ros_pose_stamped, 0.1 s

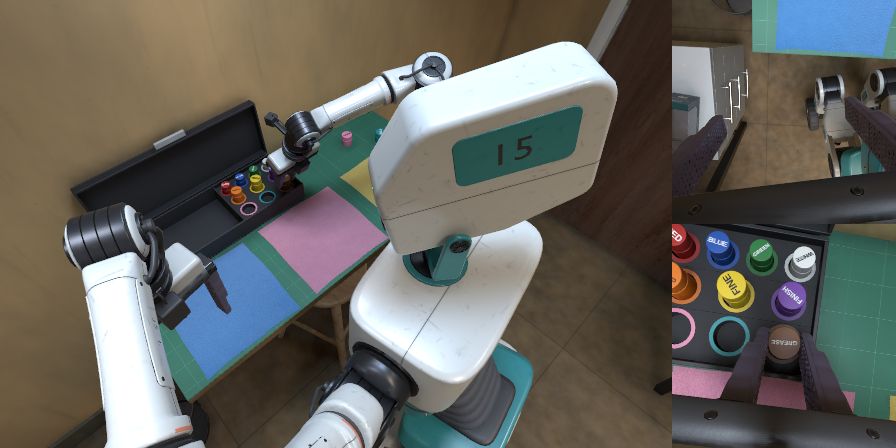R 568 -161 854, 41 -8 -91, -18 -98 0, 32. L 305 318 1067, 0 0 -100, 0 -100 0, 128. Base. Camera -20 366 1646, 38 -48 -79, -80 -60 -2
right_pose: {position: {x: 0.5685, y: -0.1610, z: 0.8541}, orientation: {x: 0.972, y: -0.090, z: 0.215, w: 0.021}}
right_gripper: {position: 0.0324}
left_pose: {position: {x: 0.3049, y: 0.3178, z: 1.0671}, orientation: {x: 1.000, y: 0.000, z: 0.000, w: 0.000}}
left_gripper: {position: 0.1280}
base: {forward: 0.0000, left: 0.0000, turn_left: 0.000}

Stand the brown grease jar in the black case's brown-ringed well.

right_pose: {position: {x: 0.5685, y: -0.1611, z: 0.8476}, orientation: {x: 0.972, y: -0.091, z: 0.215, w: 0.021}}
right_gripper: {position: 0.0265}
base: {forward: -0.0002, left: 0.0000, turn_left: 0.000}
